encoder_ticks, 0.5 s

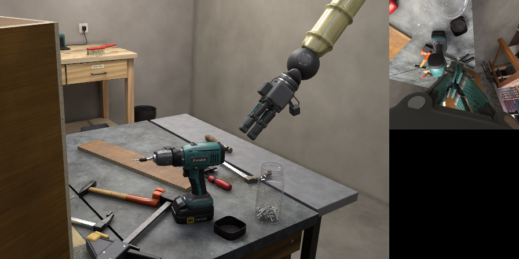R joints 157 21 -9 116 22 3 -19, 777 -419 1160, 67 -1 -75, 33 90 28, 1. Torso joints 706. Camera 1411 516 1551, -42 -84 -33, -90 44 4
3831,2288,1945,3368,2295,2085,1836,1,706

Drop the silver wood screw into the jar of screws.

3845,2326,1930,3457,2249,2149,1801,0,706
